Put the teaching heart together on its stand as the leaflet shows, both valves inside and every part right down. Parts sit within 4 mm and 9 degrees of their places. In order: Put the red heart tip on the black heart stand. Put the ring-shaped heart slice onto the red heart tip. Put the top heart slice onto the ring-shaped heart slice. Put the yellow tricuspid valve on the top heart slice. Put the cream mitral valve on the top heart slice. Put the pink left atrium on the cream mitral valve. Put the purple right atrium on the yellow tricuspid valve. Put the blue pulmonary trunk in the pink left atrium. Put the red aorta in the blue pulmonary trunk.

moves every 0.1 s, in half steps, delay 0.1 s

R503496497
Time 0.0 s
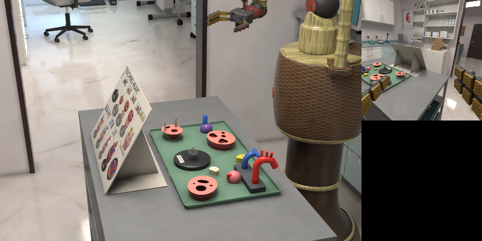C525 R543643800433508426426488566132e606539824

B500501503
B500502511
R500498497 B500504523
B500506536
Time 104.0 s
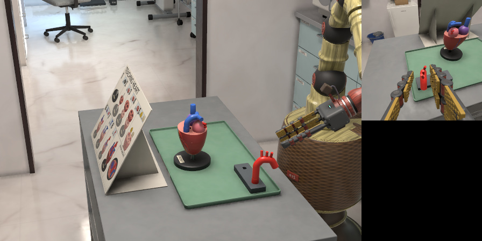C525 R578672591415552498499501600036e643588685

R462546507
R464548506500500497500
R474544506
R484534505
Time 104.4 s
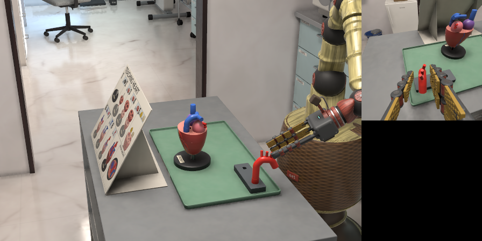C525 R571681592415553499499500600036e640590681

R494530505
R498526504
R500514503
hold
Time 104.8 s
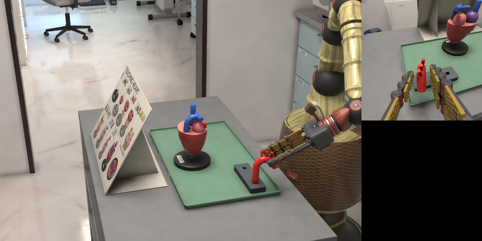C525 R569689592415553499499500600036e639593679

R500496503
R500496503500500500475
hold
hold
hold
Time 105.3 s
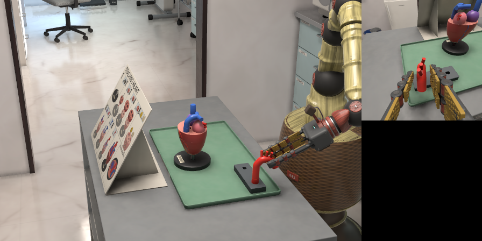C525 R569689592415553499499500600036e639593678

hold
hold
hold
hold
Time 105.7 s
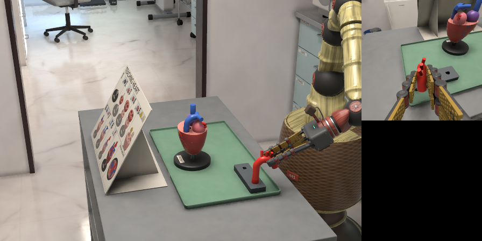C525 R569689592415553499499500600021e639593678

hold
hold
hold
hold
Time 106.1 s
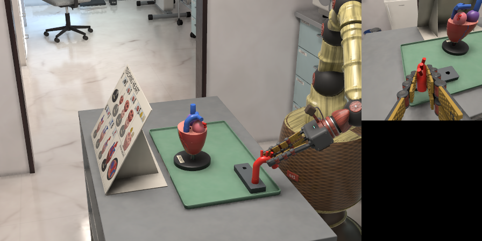C525 R569689592415553499499500600020e639593678

R503480503
R503462503
R498440504
R495428507
R486414511
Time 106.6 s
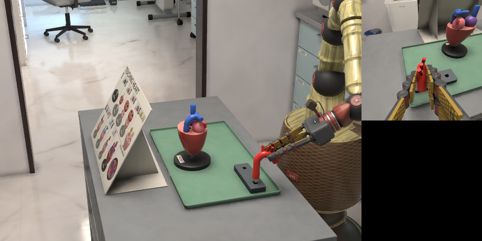C525 R569683592415553499499500600020e639591681

R477400516
R465396523500502500500
R459396528
R448404534500502500500
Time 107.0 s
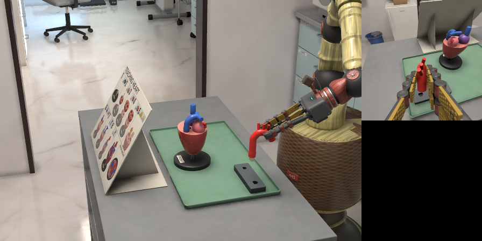C525 R565665595416553499499500600020e639585690

R439412539
R428430548502502499500
R420442554
R413458558
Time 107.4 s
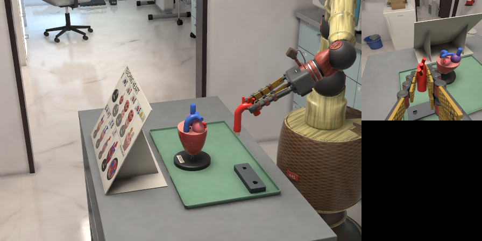C525 R553648602416554500500500600020e637580699

R410468560500502500500
R410470560
R411470559500502500500
R417464557
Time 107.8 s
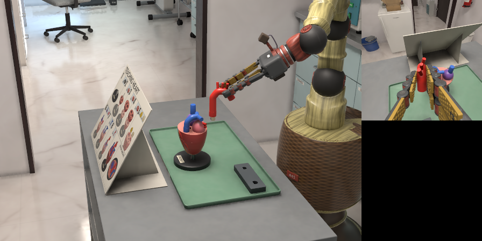C525 R534641613417555501501500600020e633578705

R425460553500502500500
R442462542
R459468528
R477478516
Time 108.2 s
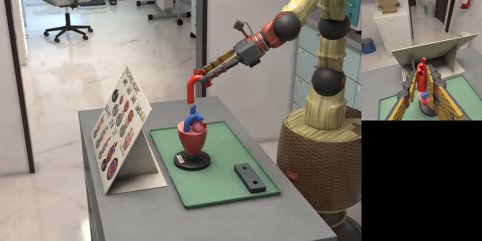C525 R520635622417556502502499600020e630577709

R488484510500500500500
R494490508
hold
R499496506
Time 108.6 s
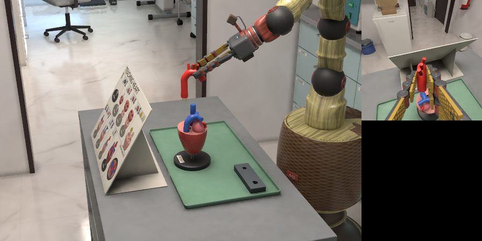C525 R515632625417556502502499600020e629577710

hold
hold
hold
R507518512
R512540521
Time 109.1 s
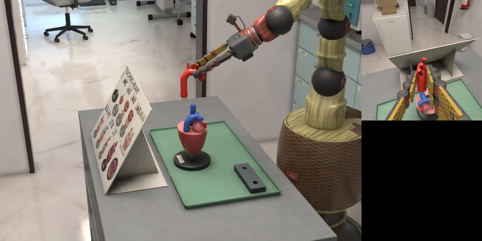C525 R515632625417556502502499600020e630577710

R518562529
R518566529
R513560523
R506544511502500499500
